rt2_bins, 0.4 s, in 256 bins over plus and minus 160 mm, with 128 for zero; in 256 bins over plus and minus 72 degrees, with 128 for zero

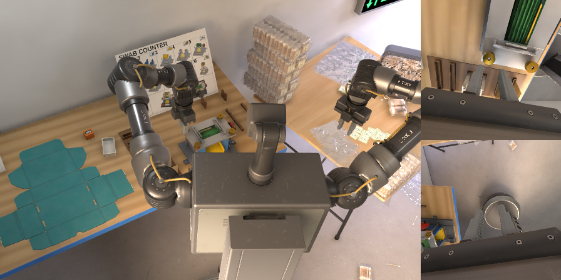R 410 -370 311, 0 0 -100, -70 -71 0, 29. L 551 198 151, 0 0 -100, -89 -45 0, 29. Base. Camera -680 213 1557, 64 -6 -77, -4 -100 5

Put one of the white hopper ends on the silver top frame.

0 128 128 128 128 128 128 188 124 207 111 129 128 129 188 128 128 128
